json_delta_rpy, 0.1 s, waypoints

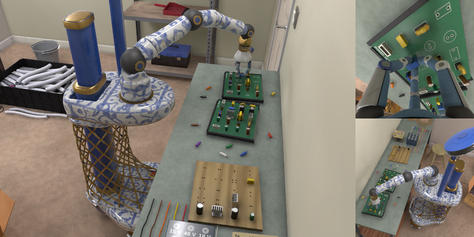R 517 421 62, -1 1 -100, 53 -85 -1, 14, tips 0 -15 146, 13 7 146, -13 7 146. Base. Camera 517 -1170 940, -17 78 -61, 98 22 0

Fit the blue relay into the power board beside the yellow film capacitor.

{"arm": {"position": {"x": 0.7, "y": -0.6, "z": -1.8}, "grip": 0.00, "thumb": {"thumb_x": 0.0, "thumb_y": 6.3, "thumb_z": -2.9}, "index": {"index_x": -7.8, "index_y": -4.2, "index_z": -3.7}, "middle": {"middle_x": 8.0, "middle_y": -5.2, "middle_z": -4.2}}, "base": {"forward": 0.1, "left": 0.0, "turn_left": 0.0}}
